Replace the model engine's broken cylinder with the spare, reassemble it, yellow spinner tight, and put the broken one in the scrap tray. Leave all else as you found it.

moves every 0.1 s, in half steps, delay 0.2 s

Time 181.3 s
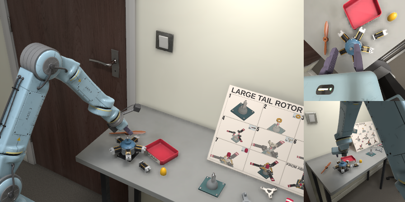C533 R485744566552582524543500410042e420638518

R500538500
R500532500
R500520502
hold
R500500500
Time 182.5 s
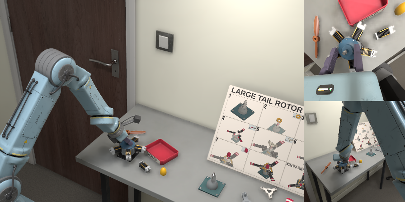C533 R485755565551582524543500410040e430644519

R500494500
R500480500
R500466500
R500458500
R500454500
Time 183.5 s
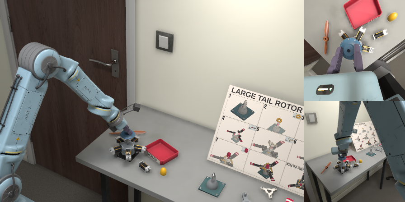C533 R484742566552582524543500410029e419637516

R441532512
R445552513e476514542
R443556513
R443556511
R447564511
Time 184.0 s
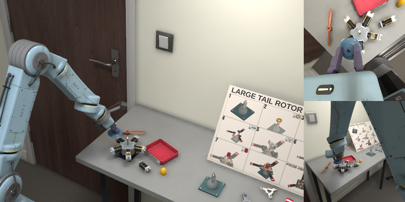C533 R470744569552582524543499410029e411636519

R453574510
R465574507
R480564504
R492548501
R498530500
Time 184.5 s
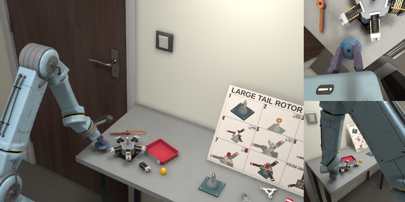C533 R457762572552582524543499410029e416645530

R500514500
hold
hold
R500504500500500502510
hold
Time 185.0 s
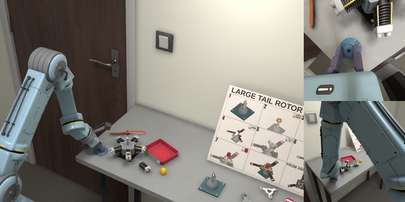C533 R455769572552582525543500410029e420649534

hold
hold
hold
R502498496
R503492494
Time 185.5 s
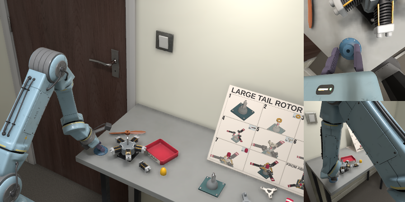C533 R455770572551583524543500410039e420650534

R502476496
R502458498506510503500
R508440497523534514500
R515434493540558528500
R521446490551574535500
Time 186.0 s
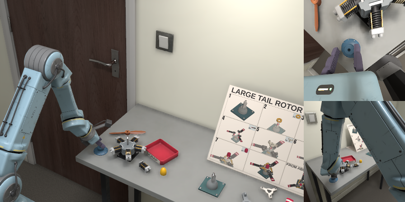C533 R456763571551583525538504407039e418646530

R521464490553580539500
R523476490550584543500
R521480490550586543500
R521486490548586545500
R521490490546586547500
